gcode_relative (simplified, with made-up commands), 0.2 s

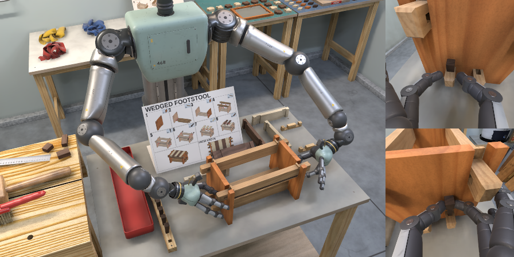R 599 -1 957, 8 88 -46, 100 -7 5, 10, tips 0 -14 144, 23 78 145, 0 13 146, -23 78 145. L 578 379 922, 17 -91 -38, -99 -15 -8, 23, tips 0 21 145, 23 -102 129, 0 -20 146, -23 -102 129. Base. Camera 1364 -324 1995, -72 23 -65, 33 94 -3

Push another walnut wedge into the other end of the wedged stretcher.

T1 G91 G1 X0.4 Y0.1 Z-0.3 A0.0 B0.0 C0.0 S0.0
T2 G91 G1 X0.0 Y0.0 Z0.0 A0.0 B0.0 C0.0 S22.5
